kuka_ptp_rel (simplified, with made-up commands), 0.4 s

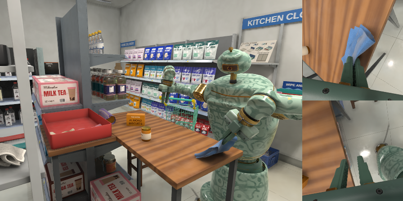R joints 158 94 -100 138 -143 161 65, 360 -396 111, 7 -11 -99, -100 -2 -7, 21. L joints 139 65 -109 114 145 -76 68, 530 208 84, 7 -56 -83, -6 82 -56, 3. Torso joints 107. Base. Camera 1130 608 374, -54 -82 -20, -84 54 2

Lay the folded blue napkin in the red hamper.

R: PTP_REL {A1 0.01, A2 -0.03, A3 -0.01, A4 0.01, A5 0.03, A6 -0.01, A7 0.05}
L: PTP_REL {A1 6.22, A2 -8.21, A3 -0.52, A4 -1.83, A5 0.91, A6 -7.14, A7 11.20}
L: GRIP(0.0)
